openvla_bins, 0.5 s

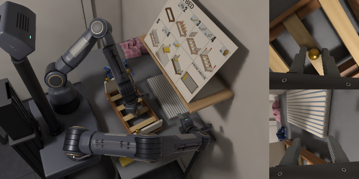R 244 161 1324, -23 -31 92, 34 86 37, 50. L 7 126 1387, 22 60 77, -16 80 -58, 28. Base. Camera 2019, 1 -59 -81

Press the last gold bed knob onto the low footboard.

128 128 128 128 128 128 115 128 128 128 127 131 126 1 128 128 128
